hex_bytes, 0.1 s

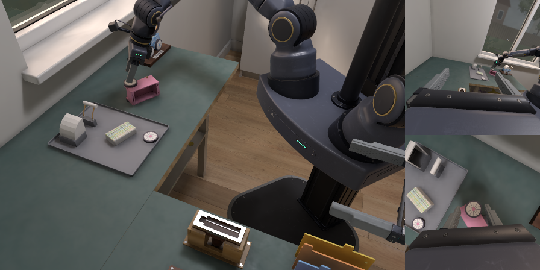R -230 616 943, -36 93 -7, -19 0 98, 56. L 224 365 303, -87 7 48, 47 -15 87, 110. Camera 724, 2 69 73, 100 -3 0

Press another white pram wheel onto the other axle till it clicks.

7E573A7C47E97FF8377E1800800800800800800000
